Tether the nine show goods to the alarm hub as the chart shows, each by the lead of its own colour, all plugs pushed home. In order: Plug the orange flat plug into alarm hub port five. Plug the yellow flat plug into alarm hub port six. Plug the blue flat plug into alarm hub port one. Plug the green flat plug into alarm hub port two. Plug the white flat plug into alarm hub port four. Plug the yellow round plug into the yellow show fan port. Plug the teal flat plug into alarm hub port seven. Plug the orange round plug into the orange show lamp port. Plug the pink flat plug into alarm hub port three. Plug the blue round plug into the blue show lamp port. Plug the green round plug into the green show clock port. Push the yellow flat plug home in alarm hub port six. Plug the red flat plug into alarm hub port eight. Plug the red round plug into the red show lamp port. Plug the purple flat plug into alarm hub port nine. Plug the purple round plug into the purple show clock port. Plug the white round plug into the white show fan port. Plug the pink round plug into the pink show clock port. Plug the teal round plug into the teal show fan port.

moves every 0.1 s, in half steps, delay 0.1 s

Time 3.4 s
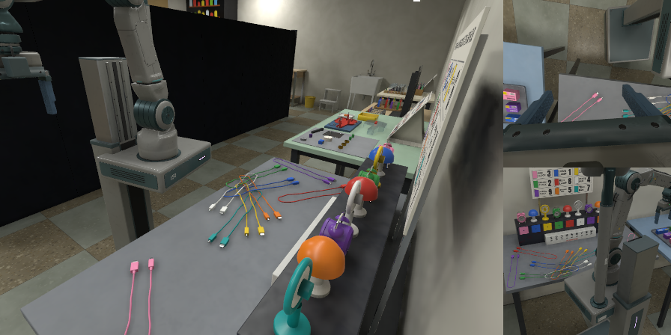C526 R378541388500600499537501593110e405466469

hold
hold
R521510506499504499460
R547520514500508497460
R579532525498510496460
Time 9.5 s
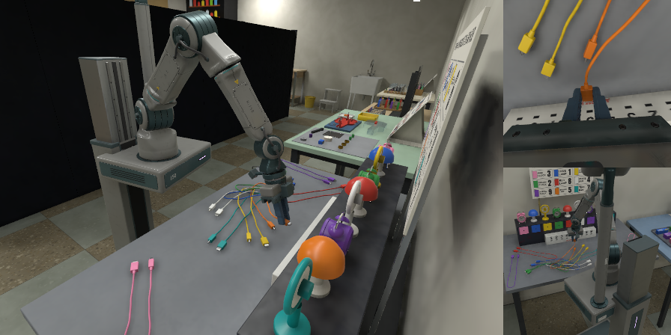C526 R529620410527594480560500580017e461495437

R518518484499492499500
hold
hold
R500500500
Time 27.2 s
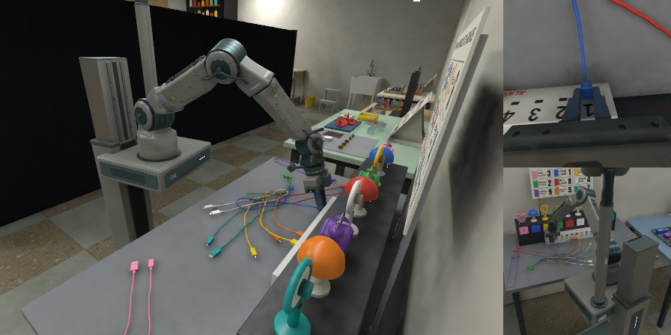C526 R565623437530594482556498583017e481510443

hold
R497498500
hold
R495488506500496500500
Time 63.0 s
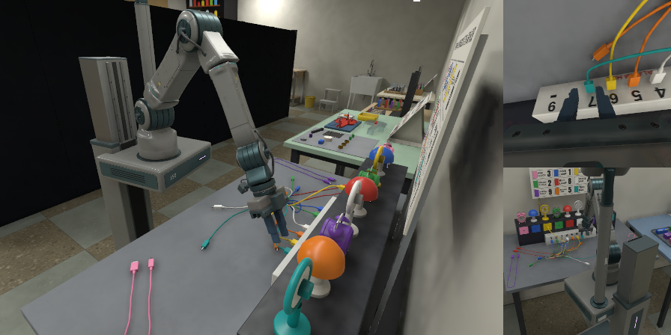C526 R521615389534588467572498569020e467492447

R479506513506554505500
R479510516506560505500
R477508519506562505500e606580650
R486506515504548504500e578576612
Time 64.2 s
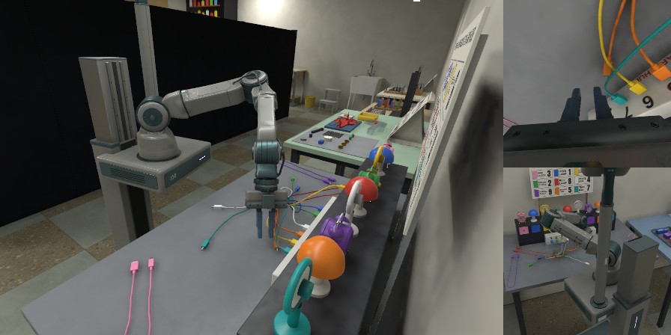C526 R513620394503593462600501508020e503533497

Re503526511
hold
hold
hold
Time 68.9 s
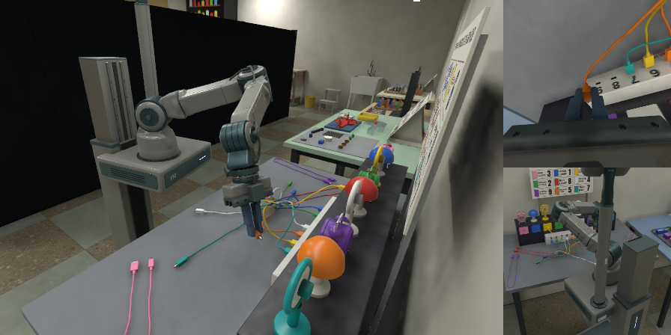C526 R504601372523593470580499560012e501527474

R491484390499462499500e461506378
R521498402499470499500e466524396
R542508427499480499500e477532426
R545512452499488499500
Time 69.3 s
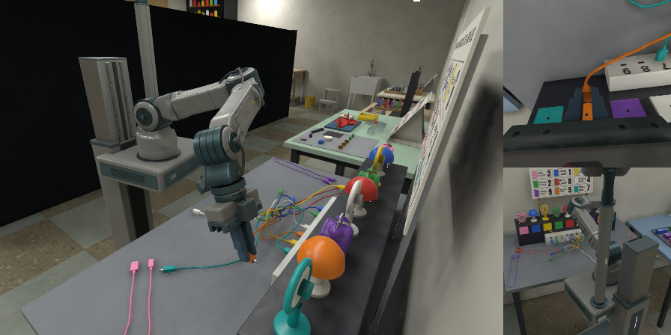C526 R503598347531592478559500581012e493531445

R529508478
R513502493
hold
hold
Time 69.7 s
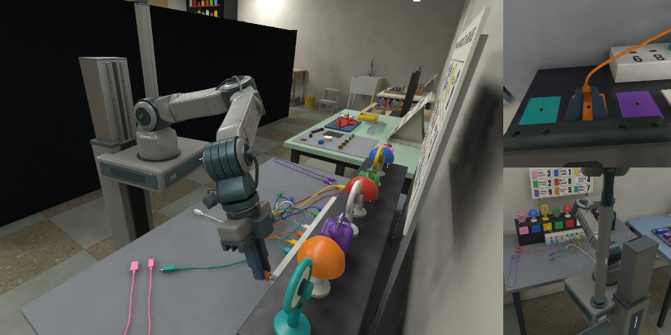C526 R508599342532592478556500583012e492533442

hold
hold
hold
R507502493
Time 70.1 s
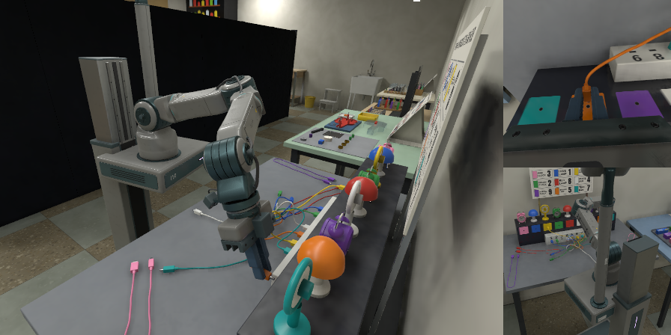C526 R508599342532592478556500583012e492533442

R515502487500502500500
R517502485
R515500487
R518500487
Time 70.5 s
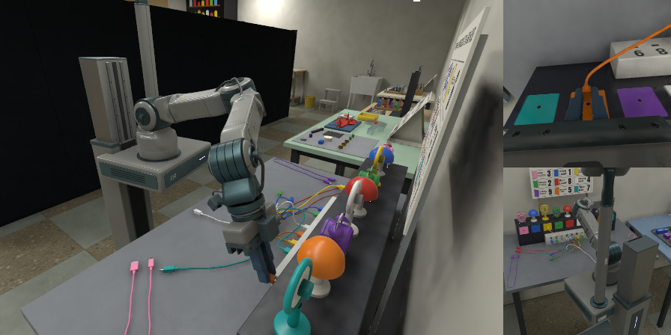C526 R511600340532592478557500582012e491534440

R522500485
R519500485
hold
R503500497
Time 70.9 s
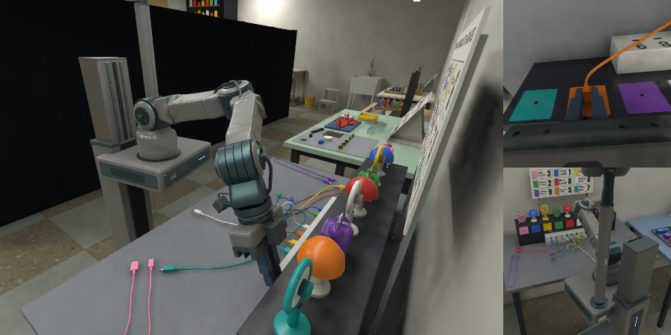C526 R513599339531593479557499582012e490536438

R496500502
R497500503
R497500503
R496500502
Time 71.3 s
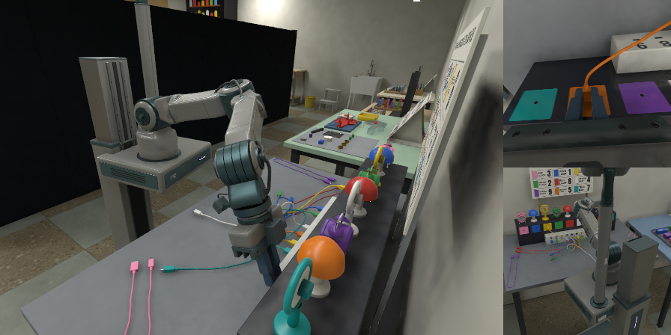C526 R513600339532592477557500582012e491535439

hold
R497500503501500501515
R497500503501500501514
hold
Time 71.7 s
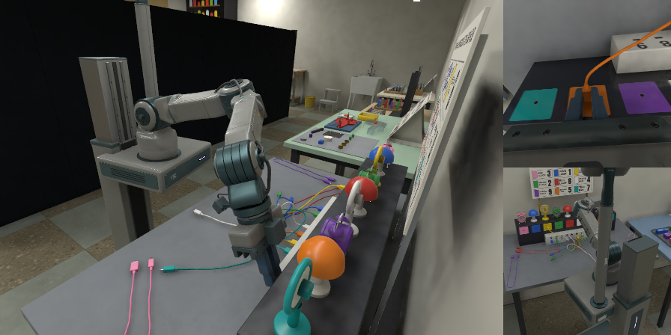C526 R513600339532592478557500582027e491535439

hold
R499496501
R487480507500494500500
R474462516500484500500
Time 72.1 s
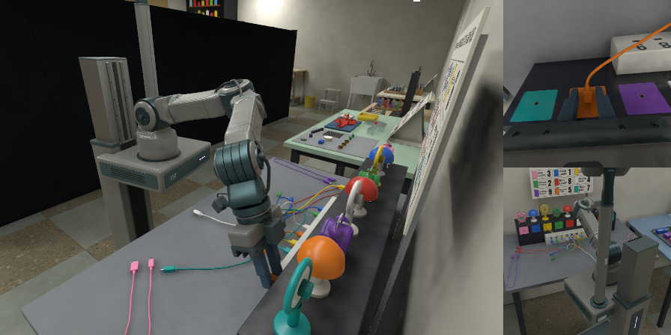C526 R512599339532592478557500582026e491534439

R446458531501462501500
R423468543501438501505e479456494
R414494545501426501500
R411518542503422503500
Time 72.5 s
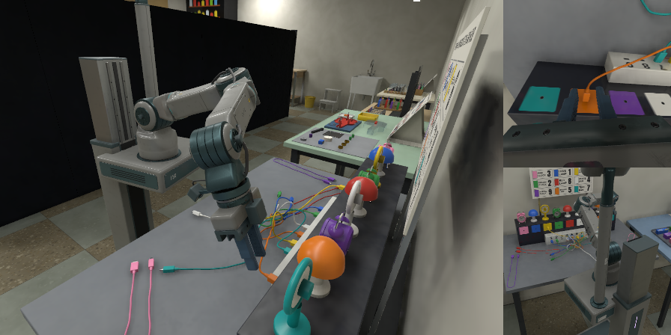C526 R502592345536592487534500594031e488527439

R411532542503420503500
R409534541503418503500
R409534541500418503500e476512464
R409534541500418503500e481516468
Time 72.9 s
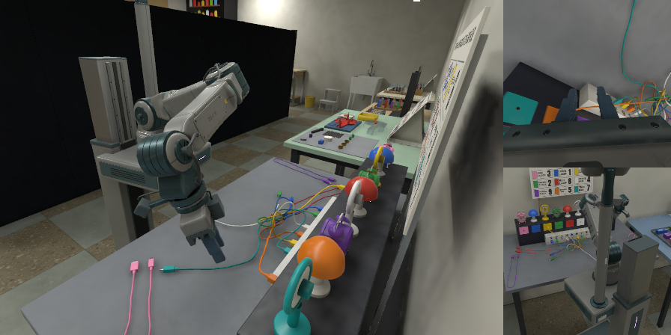C526 R482598355536593511470500596031e481525431

R408534540500420503500e482514472
R406532538500420503500e485514475
R406532538501420501500e489518479
R406532538501420501500
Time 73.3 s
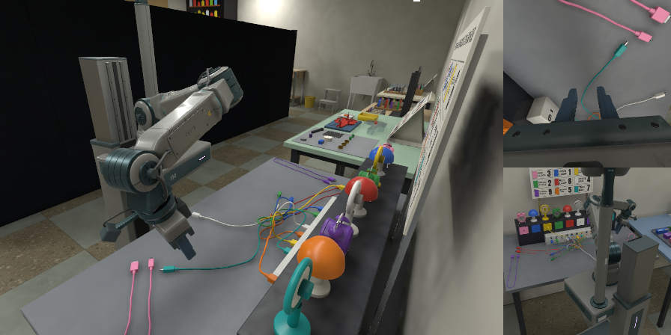C526 R462605363523593527423501564031e478528426

R405532537500420503500
R405532534499418501500
R408532534499420501500
R412534530499424501500
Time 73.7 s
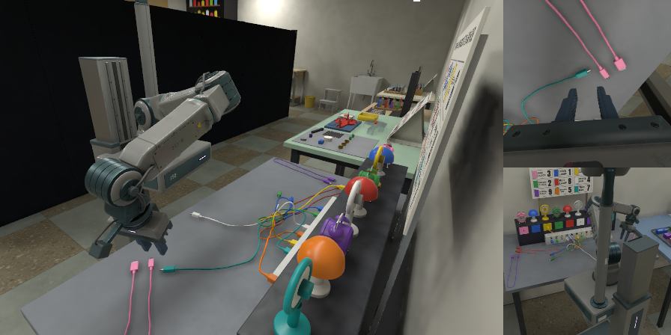C526 R442612370504594535401501511031e477529424

R433536522499438501500
R458536513500458500500e507520498
R480524506501478501500e506514500
Re503506500
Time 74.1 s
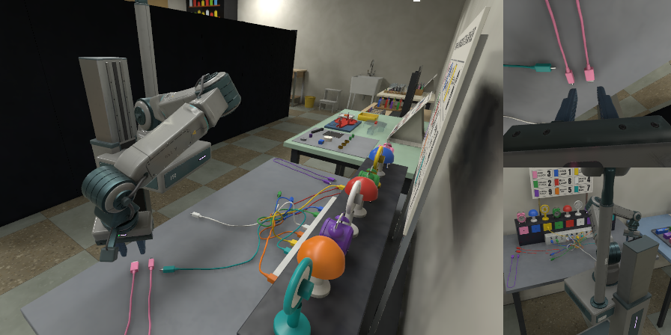C526 R430619374491594533404501472031e478532424

R500500500
hold
hold
R500500500
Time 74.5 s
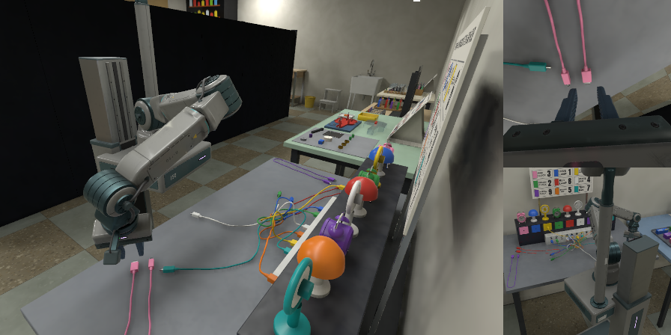C526 R430620374490594533404500471031e478532424

R500510500
R500526500
R500540500499500499500
R500548500
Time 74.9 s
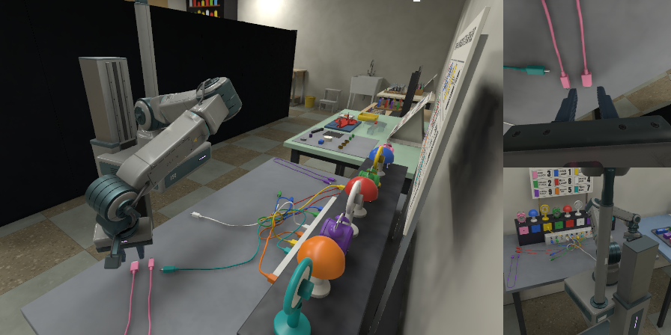C526 R430624374490594533404500471031e478534423

R499544501
R500530500
R500514500
R500504500
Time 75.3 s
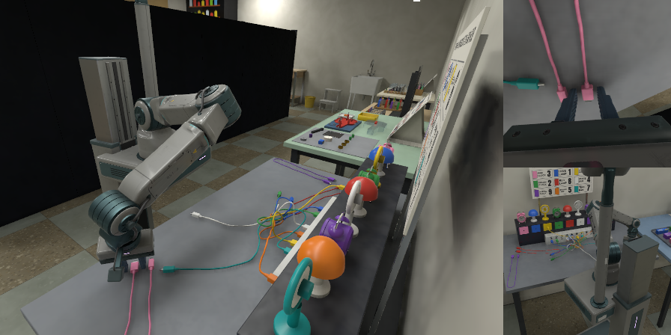C526 R430631374490594533404500471031e478537422

hold
R500500500500500500469
hold
hold
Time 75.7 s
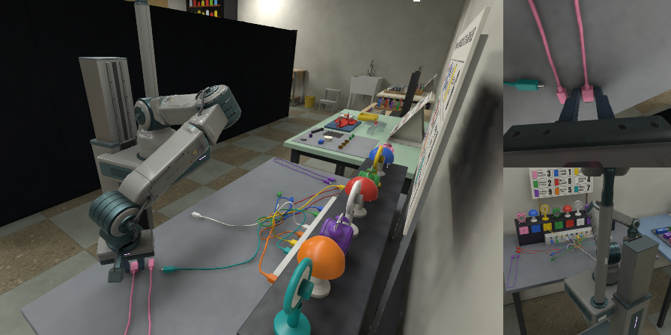C526 R430631374491594533404500471017e478538421

hold
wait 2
R501474501500512500500
R504446501499528501500
R517412502497548500500e498456514
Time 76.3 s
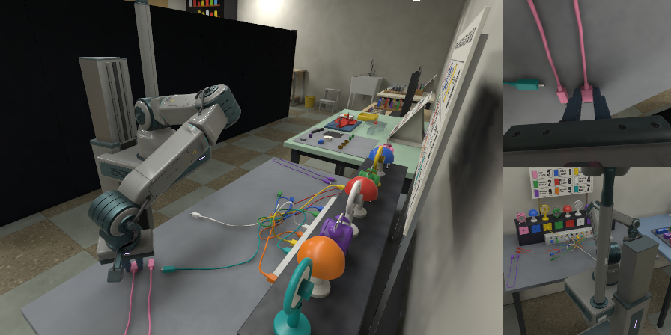C526 R430628374492594533403500477017e477534422

R536396506499562499500
R572408511500570500500
R608434514500572500500
R631454516500570500500
